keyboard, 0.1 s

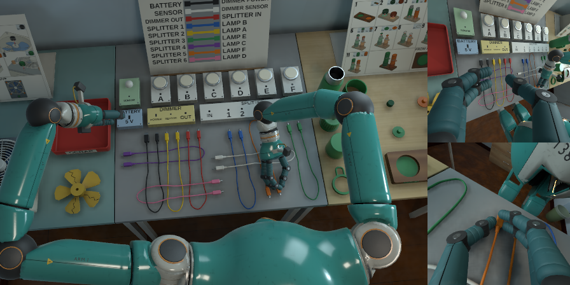R 209 1252 360, 21 55 -81, -81 -36 -46, 5, tips 0 -12 145, 12 7 147, -12 13 147. L -266 994 473, 44 82 37, 89 -44 -8, 21, tips 0 19 145, 12 -18 147, -12 -18 147. Base. Camera 1270, 0 93 37, 100 0 0

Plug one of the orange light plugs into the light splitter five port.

R> f1 x5 thumb 0 9 -4 index 0 -6 -3 middle 0 -6 -3
